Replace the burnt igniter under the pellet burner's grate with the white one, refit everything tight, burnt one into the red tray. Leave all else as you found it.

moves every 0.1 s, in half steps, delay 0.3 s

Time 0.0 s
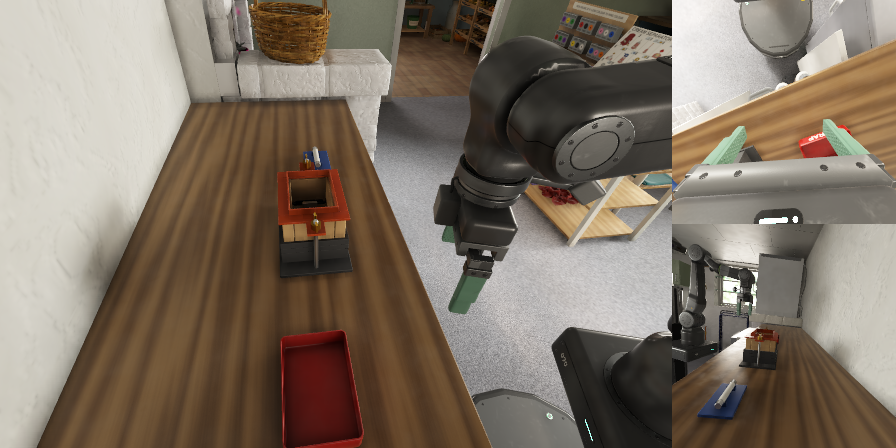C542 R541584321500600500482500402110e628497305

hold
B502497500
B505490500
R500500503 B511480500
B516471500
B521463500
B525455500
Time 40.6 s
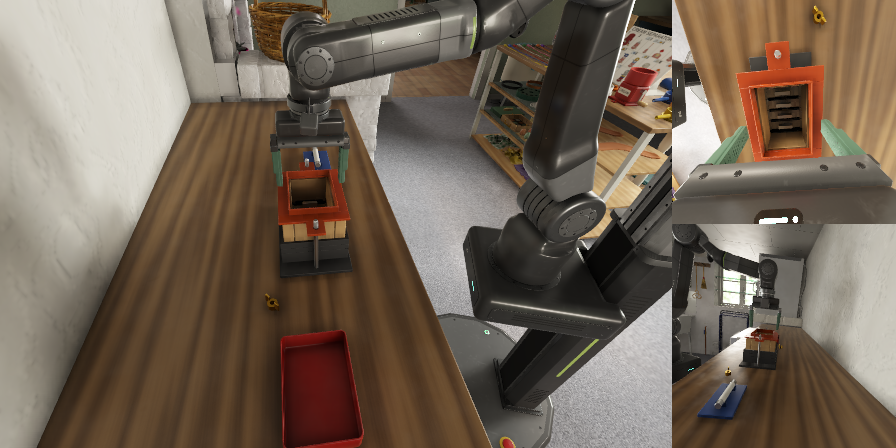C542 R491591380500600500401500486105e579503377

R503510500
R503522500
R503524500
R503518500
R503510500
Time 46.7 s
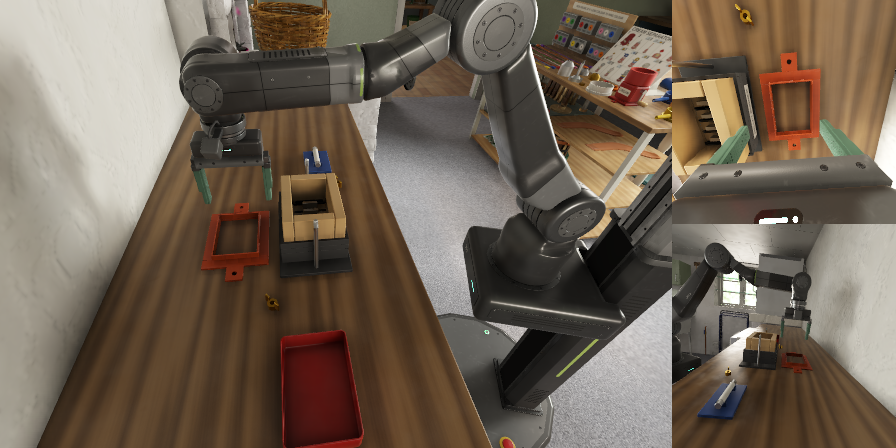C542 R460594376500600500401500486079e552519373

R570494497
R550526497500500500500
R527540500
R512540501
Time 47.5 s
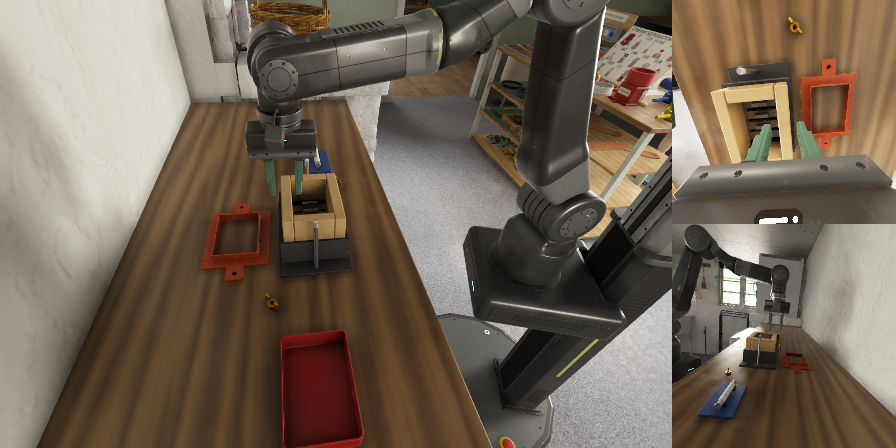C542 R480595375500600500401500487036e569508374

hold
hold
R502518504
R502538504500498500500
R502540501
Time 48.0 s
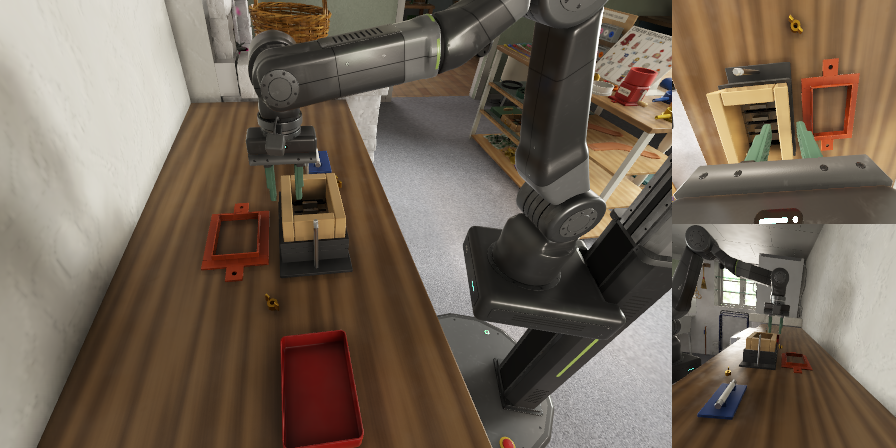C542 R480596375500600500401500487036e568508374

R503528500
R503514500
hold
hold
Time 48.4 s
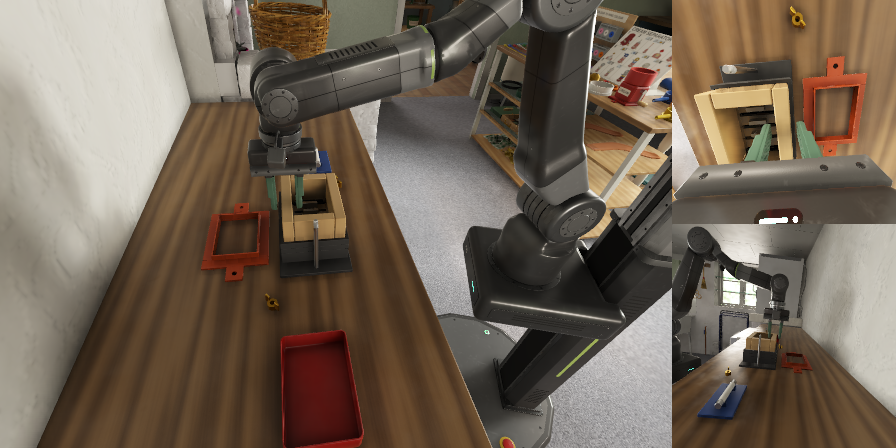C542 R480603375500600500401500486036e566510374

R502498501500500500464
hold
hold
hold
hold
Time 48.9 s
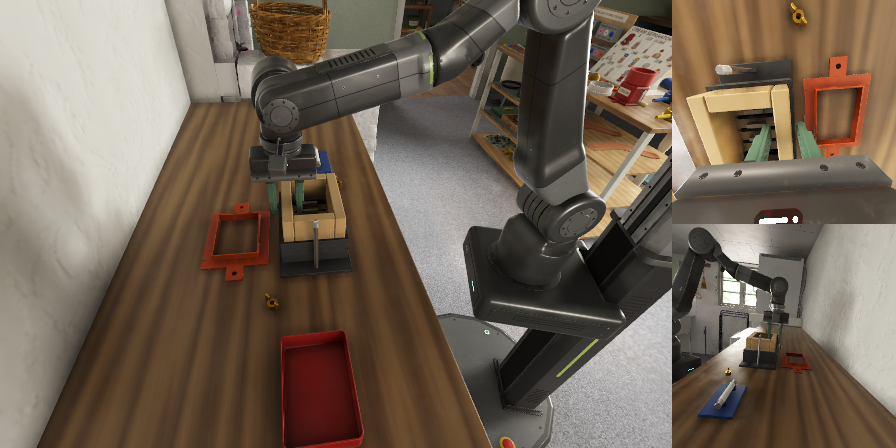C542 R480605375500600500401500486036e565510374

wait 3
R502474501
R502448501
R494436508
R483444517
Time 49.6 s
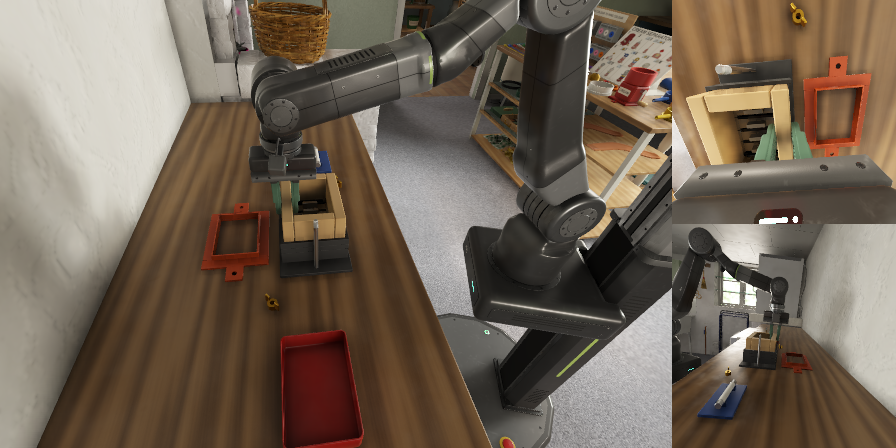C542 R480604375500600500401500486019e566510374

R457476538
R439510557
R446532577
R464538590
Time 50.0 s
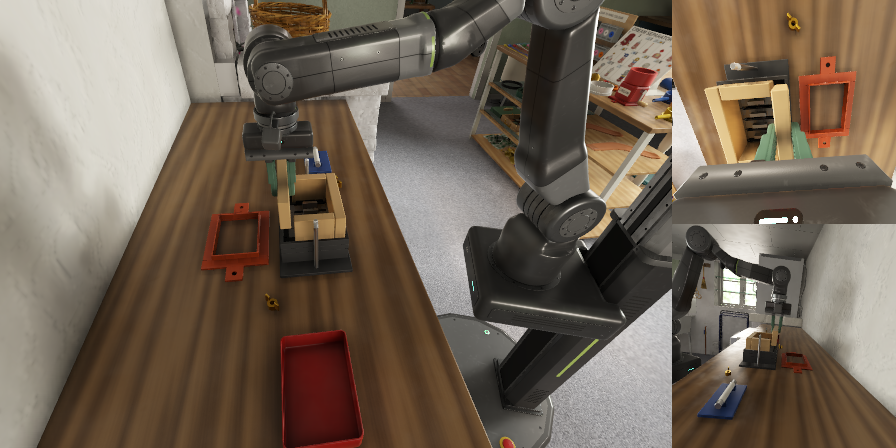C542 R476593377500600500401500486019e564511375

R475538595
R479538596
R485540595
R495542591
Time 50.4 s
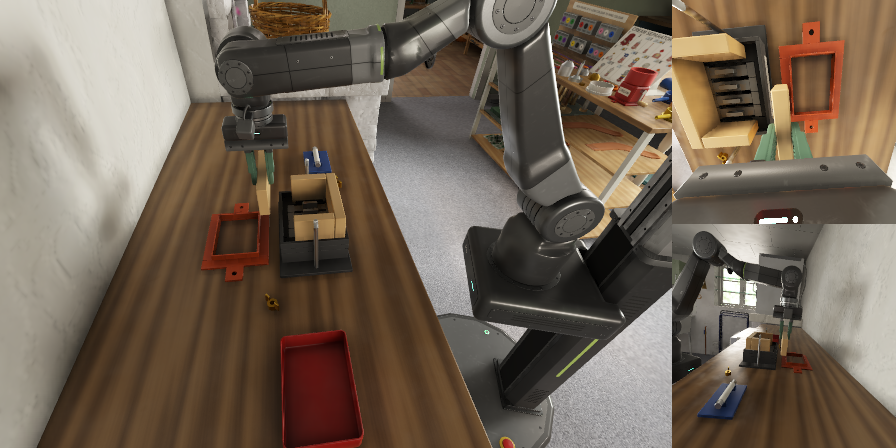C542 R465600395500600499401500486019e553518382

R501538570
R501534546
R502526521
R502518507
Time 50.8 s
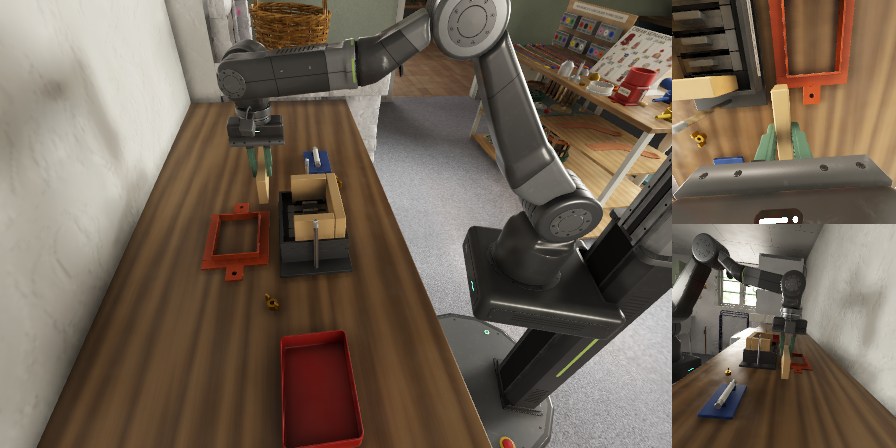C542 R462610415500600499401500486019e546524391

R503506500
hold
hold
R501500498500500500516
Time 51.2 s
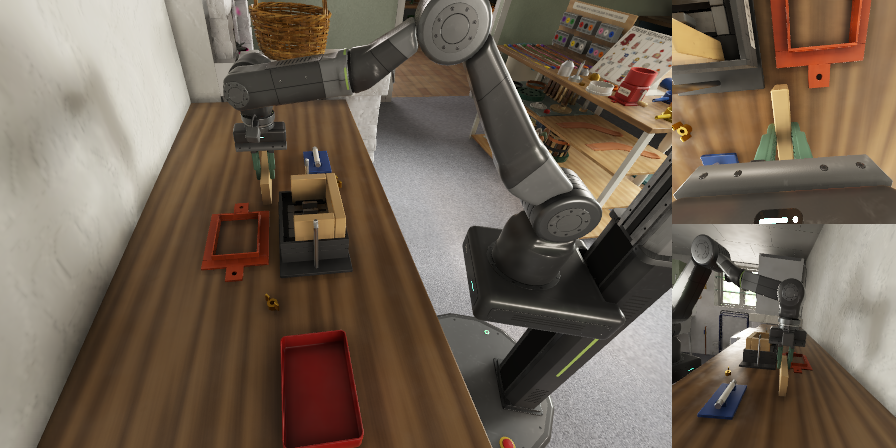C542 R462616419500600500401500486019e545525393

hold
hold
hold
hold
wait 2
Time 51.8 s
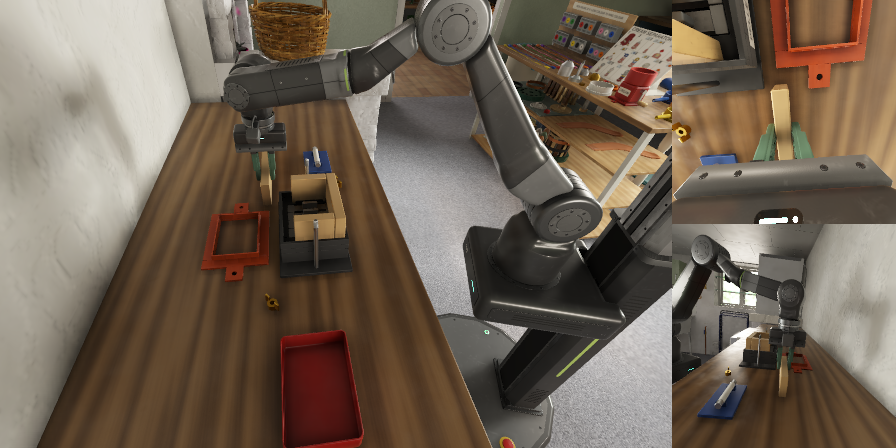C542 R462616419500600500401500486036e545526392

hold
R503474500
R504446498
R514422488
R528412476
R545420456
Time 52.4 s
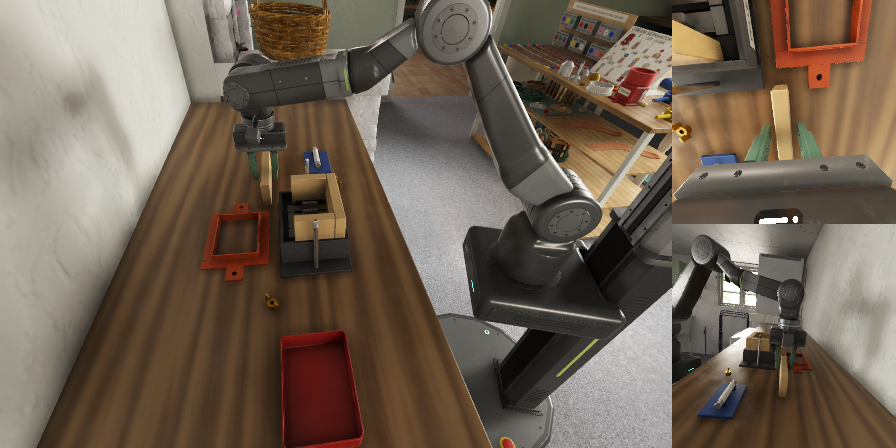C542 R461613419500600500401500486035e546524392

R561440441
R571458430
R575468428
R574472426500502500500
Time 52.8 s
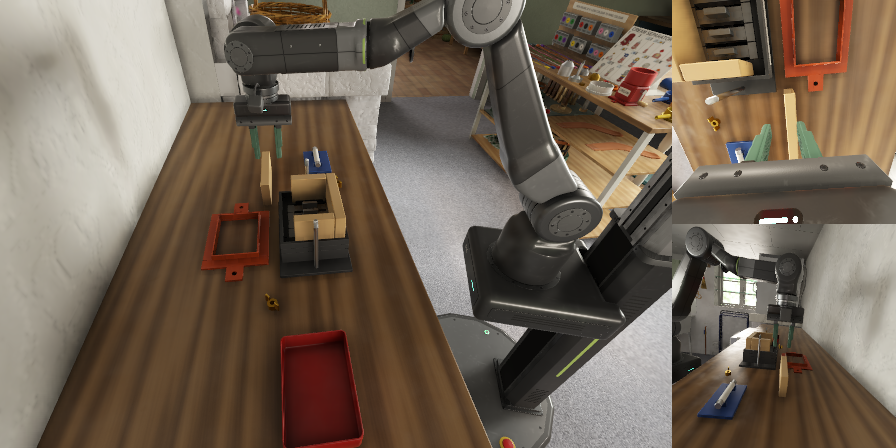C542 R469596412500600500401500486035e559514388

R574470426
R576472427
R574478430
R565500436
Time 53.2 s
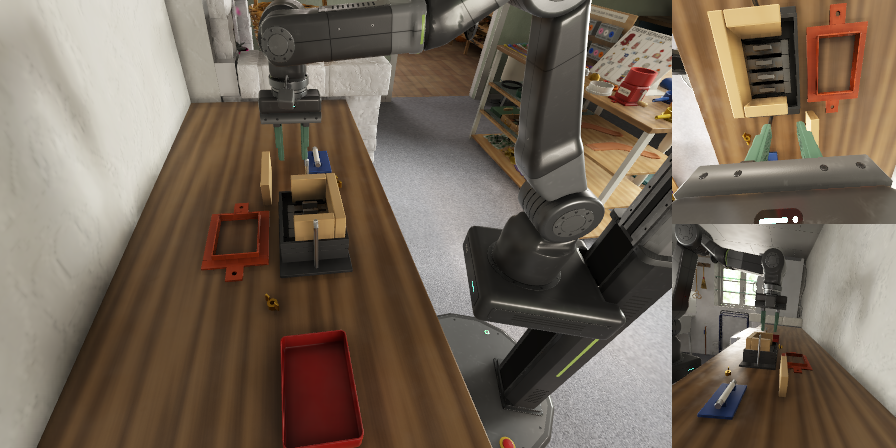C542 R485588396499600500401500487035e576504381

R555524446
R535540466
R518544486
R507536498
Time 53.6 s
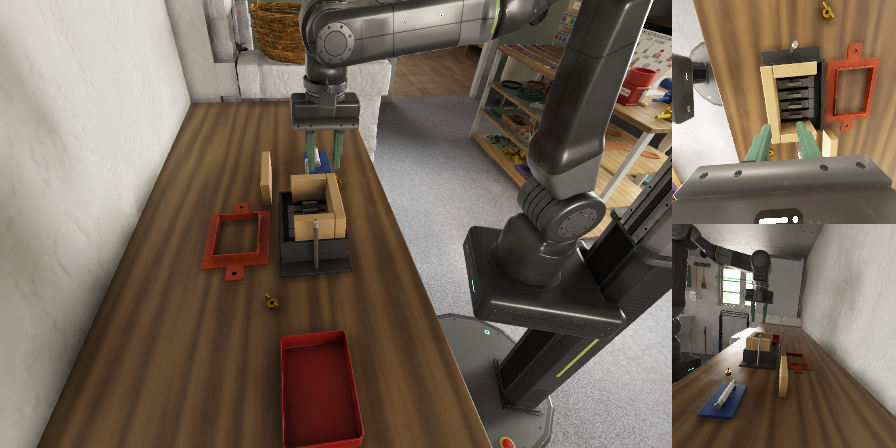C542 R500587381499600500401499487035e590500378

R503524500
hold
hold
R502498501
